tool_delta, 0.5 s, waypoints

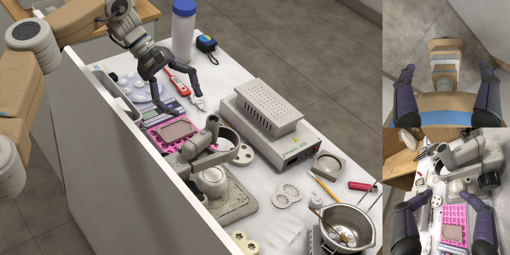R 40 745 844, 66 62 -42, -74 43 -53, 55, tips 0 -36 146, 0 35 147. L -492 749 786, 0 100 0, 98 0 -17, 126, tips 0 75 146, 0 -74 147. Camera 1010, 5 70 71, 100 -7 0

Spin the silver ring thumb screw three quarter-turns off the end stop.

R501507507495497526475t500511499i500488499 L500500501
